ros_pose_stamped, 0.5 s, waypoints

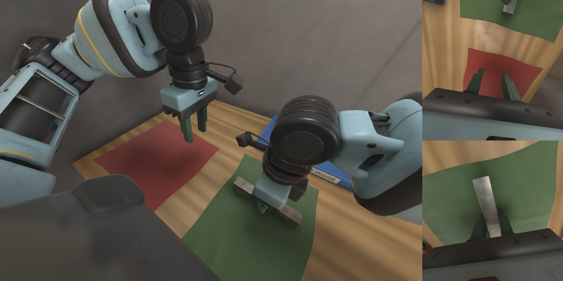R 415 39 23, 0 -1 -100, 100 1 0, 25. L 419 241 124, 1 1 -100, -100 -1 -1, 40. Base. Camera 229 50 347, 58 44 -69, 60 -80 0
right_pose: {position: {x: 0.4152, y: 0.0386, z: 0.0229}, orientation: {x: 0.705, y: 0.710, z: -0.005, w: 0.002}}
right_gripper: {position: 0.0249}
left_pose: {position: {x: 0.4191, y: 0.2409, z: 0.1240}, orientation: {x: -0.711, y: 0.703, z: -0.001, w: 0.005}}
left_gripper: {position: 0.0397}
base: {forward: 0.0000, left: 0.0000, turn_left: 0.000}

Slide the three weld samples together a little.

right_pose: {position: {x: 0.4214, y: 0.0383, z: 0.0163}, orientation: {x: 0.706, y: 0.708, z: -0.001, w: 0.003}}
right_gripper: {position: 0.0000}
left_pose: {position: {x: 0.4184, y: 0.2409, z: 0.1234}, orientation: {x: -0.711, y: 0.703, z: -0.003, w: 0.005}}
base: {forward: -0.0003, left: -0.0004, turn_left: 0.000}
